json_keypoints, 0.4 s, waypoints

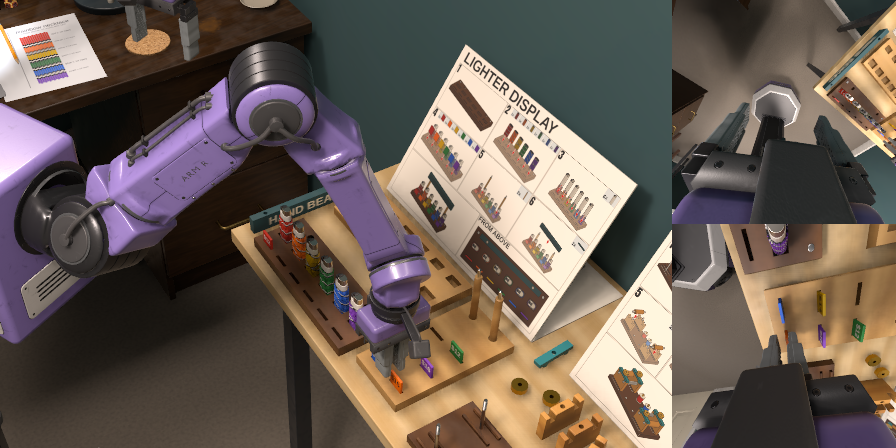R 313 -525 61, 0 1 -100, 90 -43 0, 14. L 491 17 324, 0 0 -100, 4 -100 0, 94. Base. Camera -503 -968 1225, 60 40 -69, 55 -84 0
{"right": {"points": [312.5, -526.3, 181.4, 297.6, -517.9, 61.5, 328.1, -532.6, 61.4]}, "left": {"points": [490.6, 16.6, 444.1, 493.4, -40.4, 324.1, 488.3, 73.5, 324.0]}, "base": [0.0, 0.0, 0.000]}

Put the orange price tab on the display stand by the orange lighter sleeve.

{"right": {"points": [309.7, -538.5, 155.7, 294.8, -531.5, 35.6, 325.2, -546.3, 35.7]}, "left": {"points": [491.1, 17.0, 443.9, 493.7, -40.0, 323.9, 488.7, 73.9, 323.9]}, "base": [-0.1, 0.0, 0.000]}
